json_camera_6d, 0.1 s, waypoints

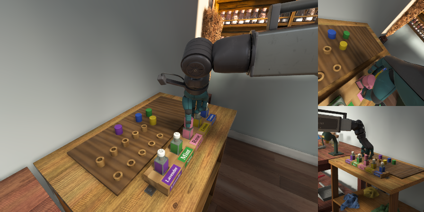R 101 49 495, 0 95 31, 26 -30 92, 42, tips 15 19 122, 24 76 123, 6 76 123, -9 31 77, -18 31 69. Camera 367, -2 -89 -46
{"arm": {"position": [0.101, 0.049, 0.495], "rotation": [-0.966, -0.080, 0.247, 0.260, -0.295, 0.919], "gripper": 0.042, "thumb": [0.015, 0.019, 0.122], "index": [0.024, 0.076, 0.123], "middle": [0.006, 0.076, 0.123], "ring": [-0.009, 0.031, 0.077], "little": [-0.018, 0.031, 0.069]}}

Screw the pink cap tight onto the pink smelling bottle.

{"arm": {"position": [0.101, 0.049, 0.495], "rotation": [-0.901, 0.228, -0.368, -0.419, -0.250, 0.873], "gripper": 0.043, "thumb": [0.014, 0.019, 0.122], "index": [0.024, 0.076, 0.123], "middle": [0.006, 0.076, 0.123], "ring": [-0.009, 0.031, 0.077], "little": [-0.018, 0.032, 0.071]}}
